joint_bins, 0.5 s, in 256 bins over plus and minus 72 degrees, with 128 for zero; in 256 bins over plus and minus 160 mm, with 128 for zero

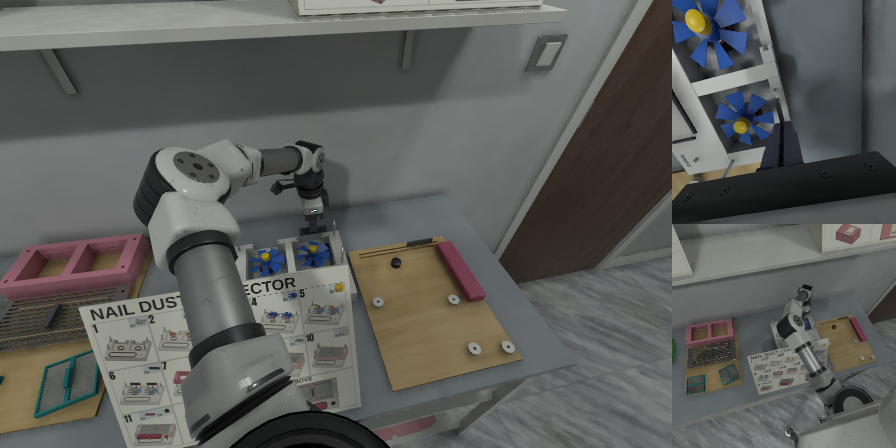R joints -22 107 124 73 61 65 51, 853 -81 81, 0 0 -100, 100 0 0, 3. Torso joints 677. Base. Camera 250 -18 673, 70 -15 -70, -21 -98 0

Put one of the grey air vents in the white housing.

128 127 128 127 133 131 125 0 127 128 128 128
